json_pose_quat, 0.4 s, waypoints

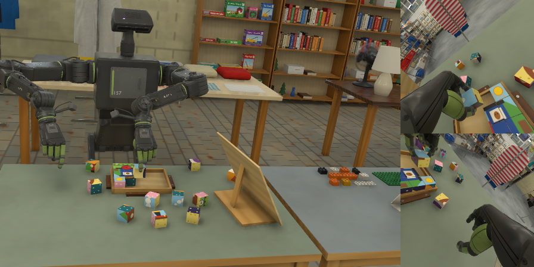R 548 -311 102, 0 -1 -100, 95 32 0, 33, tips 15 14 125, 15 80 125, 6 43 74, -10 40 66, -21 39 59. L 602 -26 102, -1 1 -100, -100 0 1, 22, tips 15 -20 124, 15 -71 126, 7 -43 69, -10 -41 61, -22 -40 56. Base. Camera 2012 -311 742, -89 32 -33, 30 95 11
{"right": {"position": [0.548, -0.311, 0.102], "rotation": [0.003, 0.582, 0.813, -0.002], "gripper": 0.033, "thumb": [0.015, 0.014, 0.125], "index": [0.015, 0.080, 0.125], "middle": [0.006, 0.043, 0.074], "ring": [-0.010, 0.040, 0.066], "little": [-0.021, 0.039, 0.059]}, "left": {"position": [0.602, -0.026, 0.102], "rotation": [0.001, 0.706, -0.708, -0.005], "gripper": 0.022, "thumb": [0.015, -0.020, 0.124], "index": [0.015, -0.071, 0.126], "middle": [0.007, -0.043, 0.069], "ring": [-0.010, -0.041, 0.061], "little": [-0.022, -0.040, 0.056]}, "base": [0.000, 0.000, 0.000]}

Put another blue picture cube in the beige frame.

{"right": {"ring": [-0.010, 0.040, 0.065]}, "left": {"position": [0.610, -0.050, 0.099], "rotation": [0.001, 0.677, -0.736, 0.000], "gripper": 0.008, "thumb": [0.015, -0.026, 0.124], "index": [0.015, -0.065, 0.125], "little": [-0.021, -0.040, 0.056]}}
